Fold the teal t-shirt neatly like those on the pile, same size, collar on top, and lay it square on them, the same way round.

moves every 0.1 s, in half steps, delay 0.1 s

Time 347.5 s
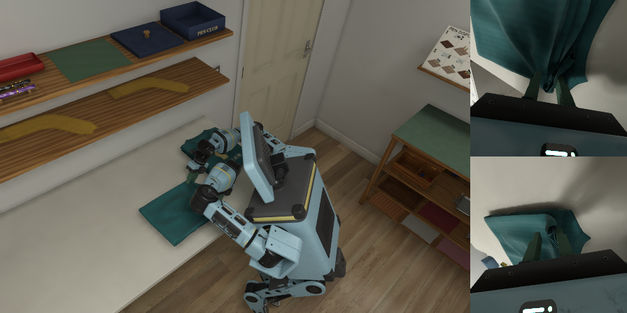C544 R473856560465588468562548562032e555814621 L507854525465588468562547562032e495785476

R520476516508500492500 L521476520508502492500e498504499
R516474515512500489507 L520474514512502489507
R509470514515500484500 L514470509515500486500
R507470513514500482500 L512470506515498484500
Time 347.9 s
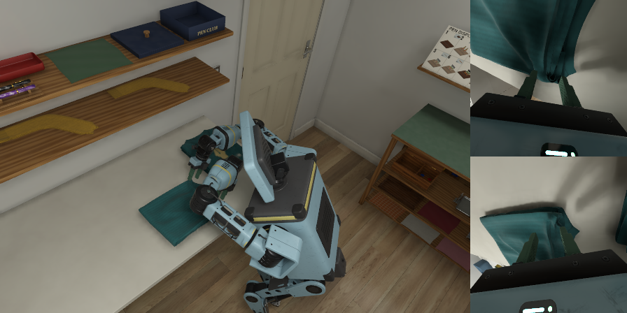C544 R476850563473593475566537565044e553809620 L511848529472593475566537565044e494785473

R504480507510498489500 L507480503509500488500
hold
hold
hold
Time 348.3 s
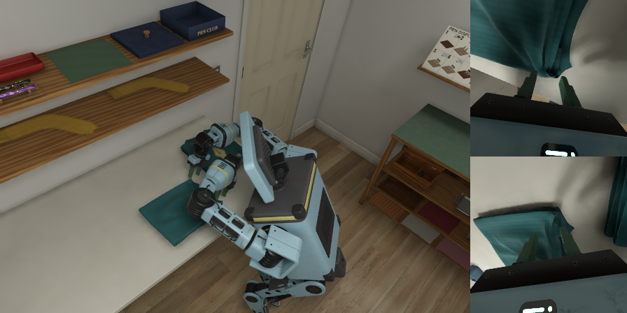C544 R477847564477595479567531567044e551807619 L512846529477595479568531567044e492784471

R502514500506502492507 L496514507505500495513
R504528499511502487515 L491528514511498487526
R502534500513500485500 L490534517513498485500
R502534501515500484504 L493534514513500485516
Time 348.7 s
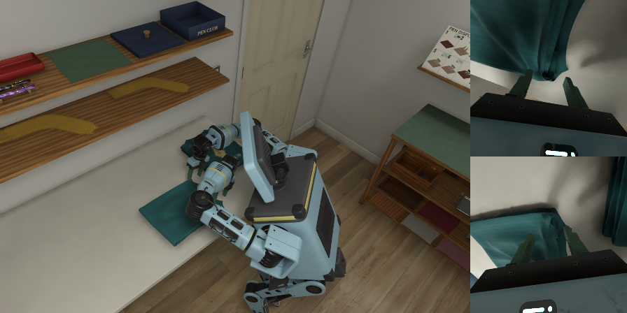C544 R477852564485598485570521569059e548807616 L510850532485598485569521569070e490789469

R502534501513500487500 L498534509511500487500
R502534501510500489500e485500487 L500534502510500489500
R502536501508500492500 L502536501508500492500
R500532500507500494500 L500534502507500494500
